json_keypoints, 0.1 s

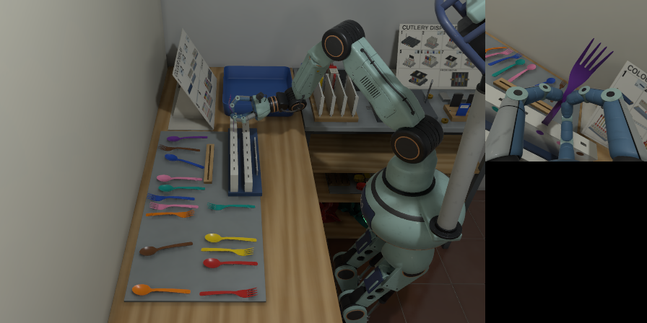R 562 -292 1030, 97 19 -16, 19 -98 -2, 6, tips 0 -14 132, 7 6 129, -7 6 130. Base. Camera 530 1086 1973, -1 -76 -65, -100 0 2
{"arm": {"points": [445.8, -314.1, 1049.8, 559.8, -279.3, 1030.6, 564.5, -304.4, 1030.1], "thumb": [0.0, -14.0, 132.4], "index": [6.5, 5.8, 129.4], "middle": [-7.4, 6.0, 129.9]}, "base": [0.0, 0.0, 0.000]}

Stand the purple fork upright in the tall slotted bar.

{"arm": {"points": [445.7, -314.2, 1042.9, 560.3, -282.0, 1024.6, 564.0, -301.6, 1024.1], "thumb": [0.0, -9.1, 129.2], "index": [4.3, 2.7, 127.5], "middle": [-5.5, 3.0, 127.9]}, "base": [0.1, 0.2, 0.000]}
